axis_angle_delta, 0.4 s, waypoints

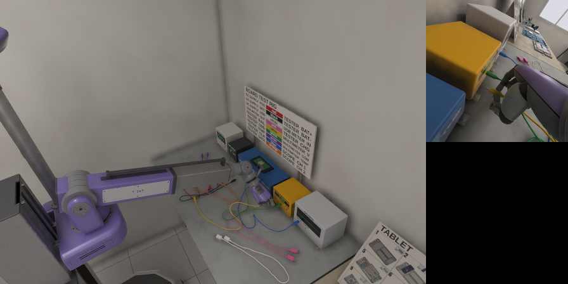R 801 -177 28, 28 -3 -96, -10 -100 0, 0, tips 18 38 104, 19 57 104, 7 33 70, -8 28 65, -17 31 57. Base. Camera 169 -889 1098, 37 73 -57, 84 -52 -12

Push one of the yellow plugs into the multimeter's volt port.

position: 1.7 -0.1 -0.1; rotation: -0.04 -0.32 -0.95 1.6; thumb: 0.3 2.1 -2.2; index: 0.4 -1.6 -1.0; middle: 0.0 0.0 0.0; ring: 0.0 0.0 -0.1; little: 0.0 0.0 0.1
